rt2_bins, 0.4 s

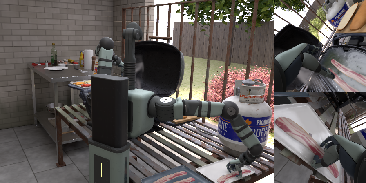R 353 -500 3, 0 0 -100, 47 88 0, 21, tips 13 15 91, 14 61 91, 5 37 57, -8 34 51. L 443 300 442, 14 -11 -98, -75 64 -18, 81, tips 13 10 103, 18 -89 104, 3 -89 105, -11 -90 102. Base. Camera -1005 -774 772, 80 55 -24, 57 -82 2

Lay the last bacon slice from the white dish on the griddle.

0 127 130 147 128 128 128 236 128 129 128 128 128 128 128 128 128 128 129 127 128 128 128 128 128 128 0 128 128 128 128 128 128 128 128 128 128 128 128 128 128 128
